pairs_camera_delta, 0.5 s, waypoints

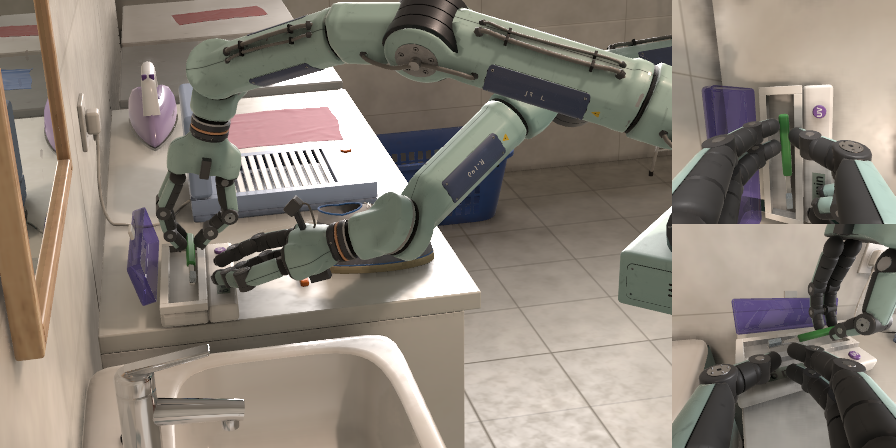R -163 72 1694, -91 25 33, 22 -39 90, 6, tips 0 -15 176, 15 13 178, -15 14 178. L -231 17 1782, -21 87 44, 97 12 22, 10, tips 0 17 177, 15 -15 178, -15 -15 178. Camera 759, -5 -92 -38

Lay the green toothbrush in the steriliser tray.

R: position x=+0 y=+0 z=+0 rotation rx=-0.7 ry=+0.0 rz=-0.6 grip=-1 thumb thumb_x=+0 thumb_y=+0 thumb_z=+0 index index_x=+0 index_y=+0 index_z=+0 middle middle_x=+0 middle_y=+0 middle_z=+0 | L: position x=-5 y=+11 z=+5 rotation rx=+0.0 ry=+0.0 rz=+0.2 grip=+1 thumb thumb_x=+0 thumb_y=+1 thumb_z=+0 index index_x=+0 index_y=-1 index_z=+0 middle middle_x=+0 middle_y=-1 middle_z=+0
